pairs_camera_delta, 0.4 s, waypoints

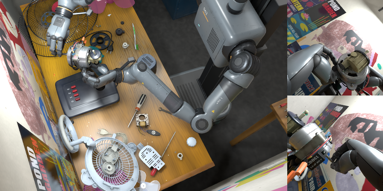R -333 -173 1121, -25 75 61, -18 59 -79, 2, tips 16 37 123, 24 56 125, 6 55 124, -14 43 56. L -241 -109 1131, -87 -47 -14, 32 -76 57, 0, tips 17 -36 107, 24 -53 109, 6 -44 74, -13 -40 66. Base. Camera 1384, 4 -38 -93

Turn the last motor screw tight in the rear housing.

R: position x=+0 y=+1 z=+0 rotation rx=+0.0 ry=+0.0 rz=-0.1 grip=-2 thumb thumb_x=+3 thumb_y=+17 thumb_z=-6 index index_x=-1 index_y=-11 index_z=-5 middle middle_x=+0 middle_y=-5 middle_z=-3 ring ring_x=+0 ring_y=+0 ring_z=+0 | L: position x=-2 y=+0 z=-2 rotation rx=-20.4 ry=-3.1 rz=+3.2 thumb thumb_x=+3 thumb_y=-16 thumb_z=-8 index index_x=-1 index_y=+16 index_z=-11 middle middle_x=+0 middle_y=+0 middle_z=-5 ring ring_x=+0 ring_y=+0 ring_z=-5 | base forward=+0 left=+0 turn_left=+0.0
